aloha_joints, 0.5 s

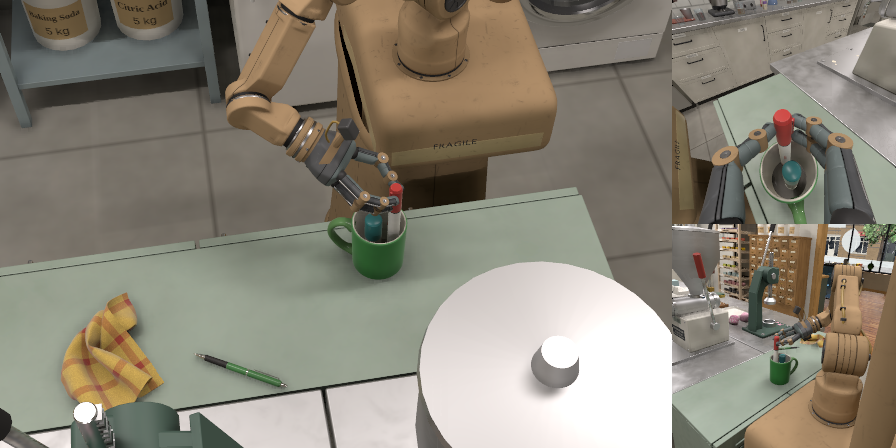R joints 59 48 92 22 104 -88, 352 -123 164, 49 77 -41, 84 -54 0, 13, tips 0 -14 122, 10 13 123, -10 14 122. Torso joints 531. Camera 1200 -328 1295, -58 9 -81, 16 99 -1
[1.023, 0.842, 1.608, 0.387, 1.824, -1.531, 0.12, 0.000, -0.014, 0.122, 0.010, 0.013, 0.123, -0.010, 0.014, 0.122, 0.531]

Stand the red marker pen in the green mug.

[1.024, 0.950, 1.595, 0.430, 1.741, -1.572, 0.00, 0.000, -0.002, 0.117, 0.010, 0.003, 0.120, -0.010, 0.004, 0.119, 0.531]
